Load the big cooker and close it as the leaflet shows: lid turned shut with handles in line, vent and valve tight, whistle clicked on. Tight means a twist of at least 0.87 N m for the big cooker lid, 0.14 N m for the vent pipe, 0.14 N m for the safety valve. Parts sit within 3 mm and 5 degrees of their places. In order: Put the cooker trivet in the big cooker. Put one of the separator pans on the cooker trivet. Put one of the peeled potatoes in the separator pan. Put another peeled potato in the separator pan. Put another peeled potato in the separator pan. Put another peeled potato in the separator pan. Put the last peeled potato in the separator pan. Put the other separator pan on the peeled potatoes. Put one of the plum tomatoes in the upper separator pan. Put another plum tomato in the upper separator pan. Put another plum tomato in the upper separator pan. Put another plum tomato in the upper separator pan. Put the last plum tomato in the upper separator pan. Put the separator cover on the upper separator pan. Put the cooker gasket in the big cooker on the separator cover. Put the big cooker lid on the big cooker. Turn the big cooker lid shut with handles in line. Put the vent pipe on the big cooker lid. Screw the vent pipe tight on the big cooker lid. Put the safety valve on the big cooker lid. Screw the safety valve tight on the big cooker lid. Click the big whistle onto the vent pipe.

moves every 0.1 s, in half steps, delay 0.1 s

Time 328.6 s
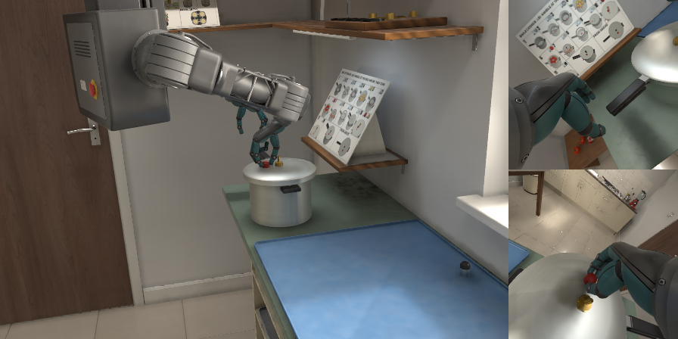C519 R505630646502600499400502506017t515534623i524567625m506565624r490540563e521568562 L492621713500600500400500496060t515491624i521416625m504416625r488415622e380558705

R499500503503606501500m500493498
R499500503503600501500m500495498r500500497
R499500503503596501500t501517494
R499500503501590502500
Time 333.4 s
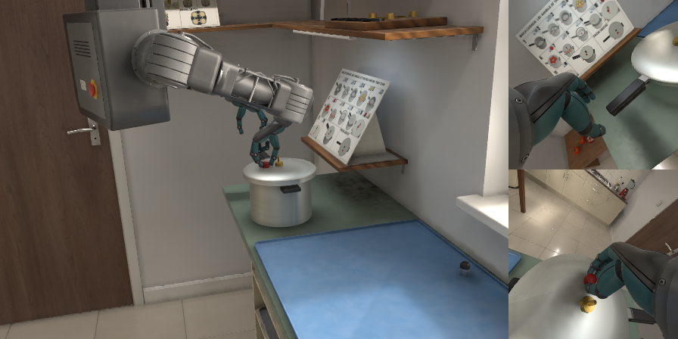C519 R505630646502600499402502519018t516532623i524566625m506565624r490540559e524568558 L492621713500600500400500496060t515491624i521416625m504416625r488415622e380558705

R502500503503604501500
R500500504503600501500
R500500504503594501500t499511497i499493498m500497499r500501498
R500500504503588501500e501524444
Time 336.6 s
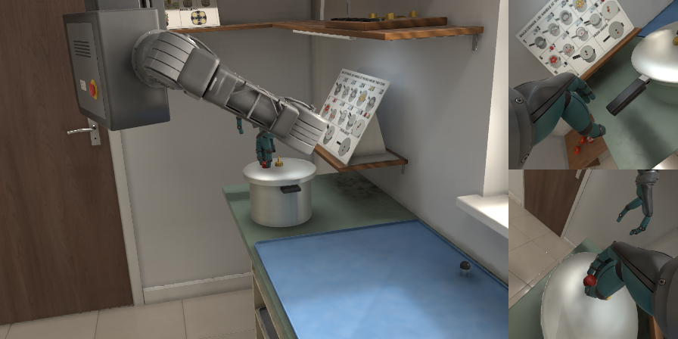C519 R505630646501600501465499594021t515528624i524564625m506563625r490540566e526578534 L492620713500600500400500496060t515491624i521416625m504416625r488415622e380558705

R501502497t502523492i498490496m500491495r500500497
Rt503525491i498487496m499489495r500500497
R500500500499502498500t503524491m499488495r500500497
R500500500499522498500t503525491i498486496r500500497
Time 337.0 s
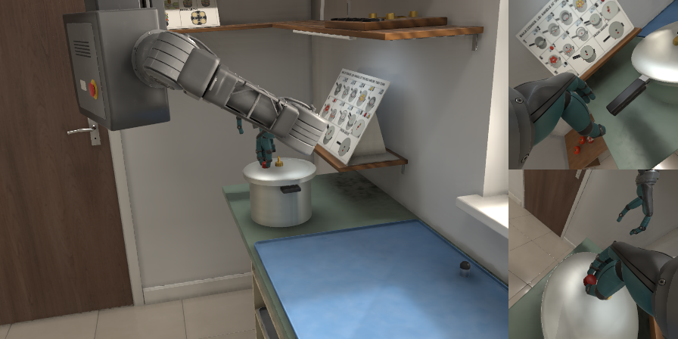C519 R505630646501600501465499594017t515531623i524563625m506562624r490540563e526578534 L492621713500600500400500496060t515491624i521416625m504416625r488415621e380558705

R500500500500542500500i497485495m500487495r500500497
R501502497500554500500t504526490r500500497
R502502499500556500500t506527489m500487494r500501497
R502502499500556500500m499486494
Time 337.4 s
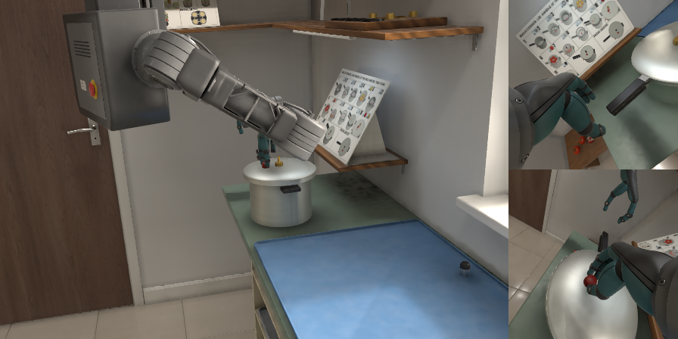C519 R505630646501600501496499600016t511531623i524562625m506563625r490540559e524580532 L492621713500600500400500496060t515491624i521416625m504416625r488415622e380558705

R502502499500558500500t509527489r500501498
R502502499499558498500e476526514
R503502498497554499500
R502502499497536499500t512526490i498487495m500487494r500501499
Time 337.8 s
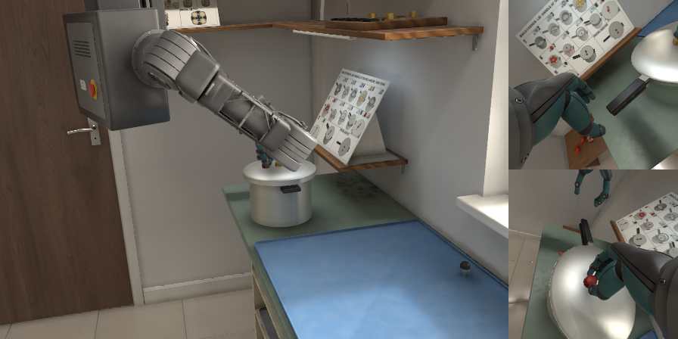C519 R505630646501600501536499593015t509532623i524562625m506562625r490542556e519587533 L492620713500600500400500496060t515491624i521416625m504416625r488415622e380558705

Rt513525491i497488496m500488495
Rt514524491i497489496m500489495
R502502499500502500500t514523492r500501500
Rt515523492
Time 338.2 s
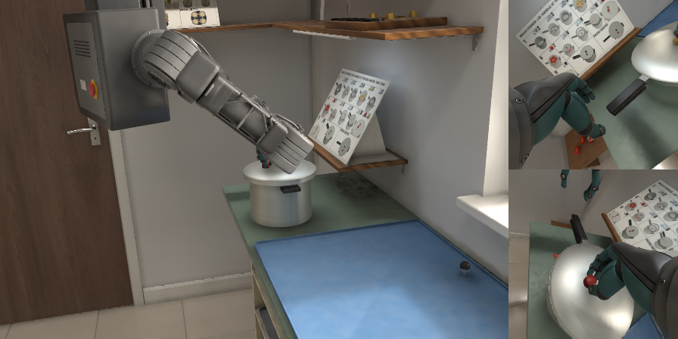C519 R505630646501600501546499589015t509532623i524561625m506561624r490543556e517589535 L492621713500600500400500496060t515491624i521416625m504416625r488415622e380558705

Rm499490495
Rt512518494i498491497m499492496
R500498500t505507499i499497499m500497499
R500494500498496501500t500499500i500501500m501501500
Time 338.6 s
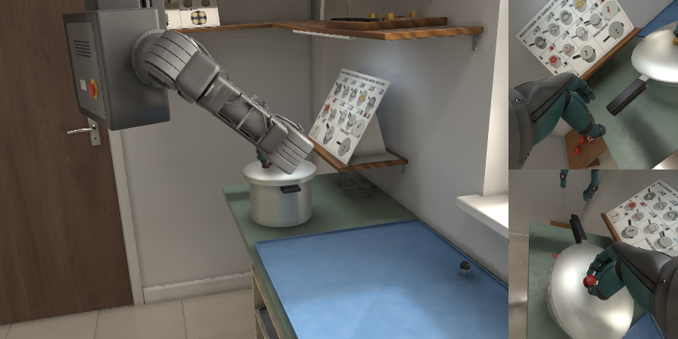C519 R505630646501600501547499589015t509531623i525562625m506561624r490543556e517589535 L492621713500600500400500496060t515491624i521416625m504416625r488415622e380558705

R500494500500472500500t500497500i500503500m501503500
R500496500500444500500t500496500i500504500m500505500
R500498500500430500500t502494500i499506500m500507500r500498504
R500498500500426500500t504495501m500506501r500499505
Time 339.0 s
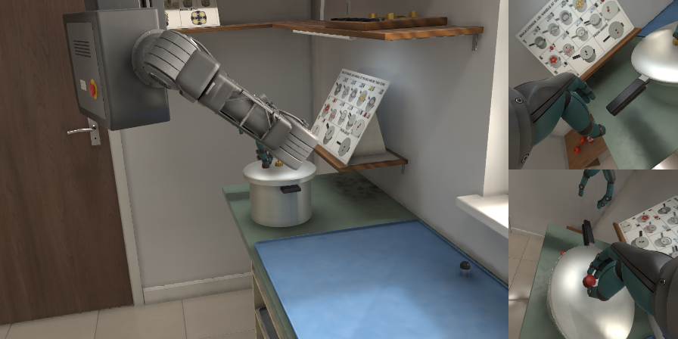C519 R505630646501600500514500599026t510527623i525567625m506567624r490543557e522584532 L492621713500600500400500496060t515491624i521416625m504416625r488415622e380558705

R500498500501424502500t504497501m500503501r500499505
R500498500501428502500r500499505
R501496502501454502500t502500500r500499505e514474513
R499498503501482502500r500499504
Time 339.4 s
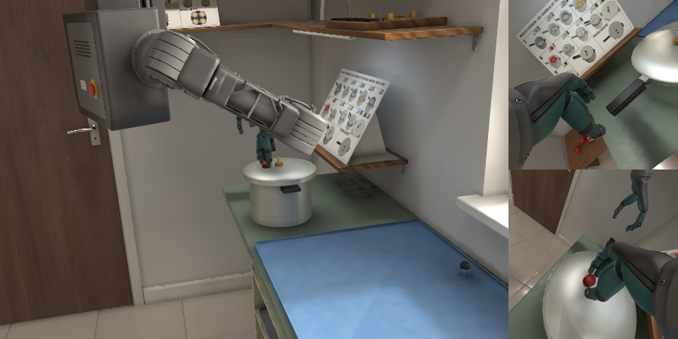C519 R505629646501600501467500594032t514523624i524570625m507570625r490541564e527576534 L492620713500600500400500496060t515491624i521416625m504416625r488415622e380558705

hold
hold
R500504500t500504500i500496500m500495500
R499508498t500510500i500490500
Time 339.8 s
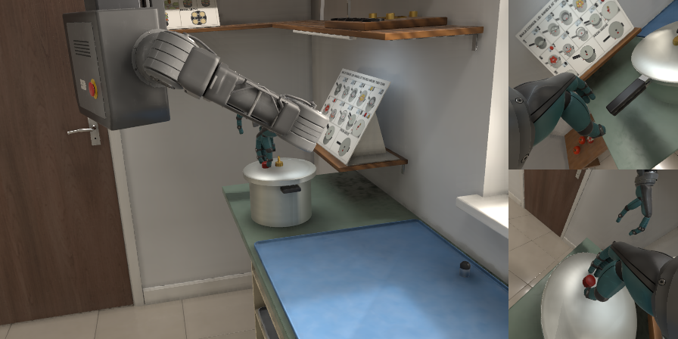C519 R505630646501600501465499594030t515524624i524569625m506569626r490540566e527576534 L492621713500600500400500496060t515491624i521416625m504416625r488415622e380558705

Rt500506500m500494500
Rt500504500i500498500m500494500
Rt501504499i499497499m500497499
Rt502517494i498492497m499493496r500500498
Rt503527489i498486495m499488493r500500497
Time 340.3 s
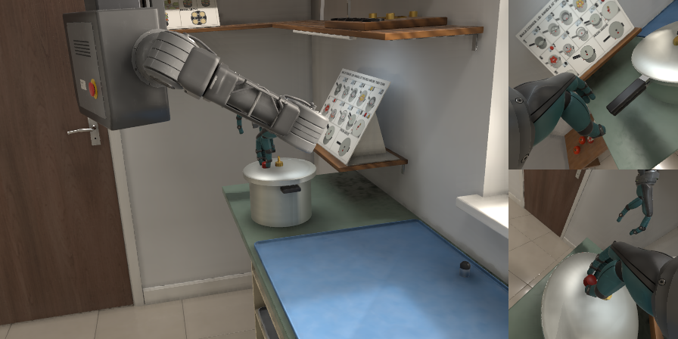C519 R505630646501600501466499594020t515529625i524565626m507564626r490540566e527577534 L492621713500600500400500496060t515491624i521416625m504416625r488415622e380558705

R502500499499504498500i498486495m499488494
R500500500499522498500t503519494i498489497m500491497r500500497
R500502500500544500500t503518494r500500497
R500502500500554500500
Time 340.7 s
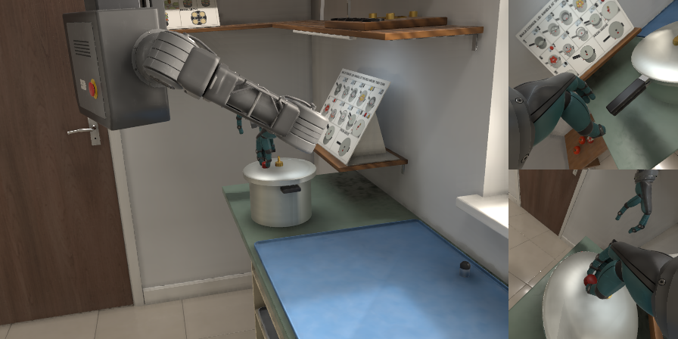C519 R505630646501600501476500597017t513532624i524564625m506563625r490541562e526578533 L492621713500600500400500496060t515491624i521416625m504416625r488415622e380558705

R500502500500556500500t505520492i498488496m500491496r500500497
R502502499500558500500t507523491m499489495
R503502501500558500500t509526490i497487496m499487495r500501497
R503502501499558498500t511527489i497487495m499486494
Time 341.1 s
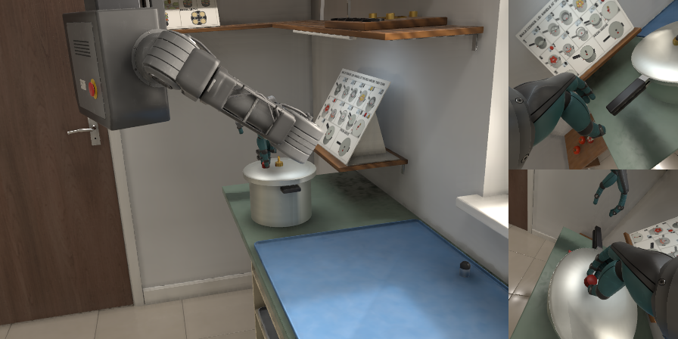C519 R504630646500600501518499598015t509533623i525562625m506564625r490541559e521584532 L492621713500600500400500496060t515491624i521416625m504416625r488415622e380558705

R503502498499554498500t513527489r500501498e478524517
R503502498499534498500t515526490m500488495r500501499
hold
Rt516524490m500491496r500501499
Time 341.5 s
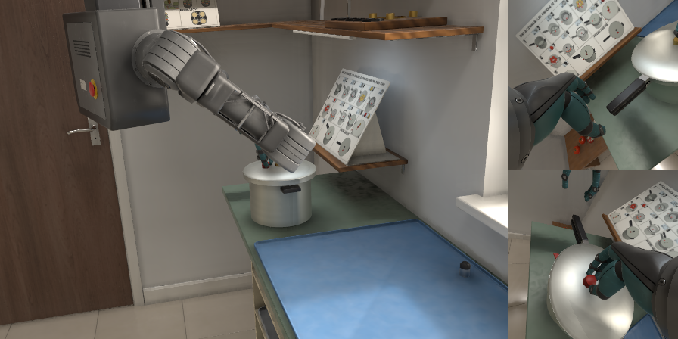C519 R505630646501600501546498589013t508533623i525562625m506561624r490542556e518588535 L492621713500600500400500496060t515491624i521416625m504416625r488415622e380558705

Rt516523491m500492496
Rt512517495i497490497m500494498
Rt504506499i499497499m500498499
Rt500499500i500501500m500501500r500499501
Rt500497500i500503500m500503500
Rt500495500i500504500m500505500
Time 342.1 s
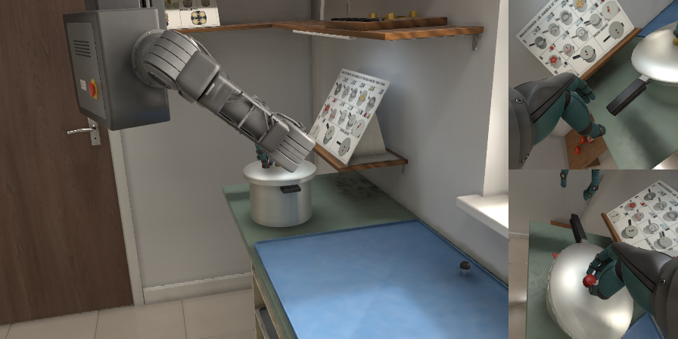C519 R505630646501600501546499589017t507531623i526565625m506563624r490542556e518588535 L492621713500600500400500496060t515491624i521416625m504416625r488415622e380558705

Rt504481501i501517500m500518501r500499504
Rt505481501i499518500r500499505
Rt505487501i498512500r500498506
Rt504496500i498503500r500499506
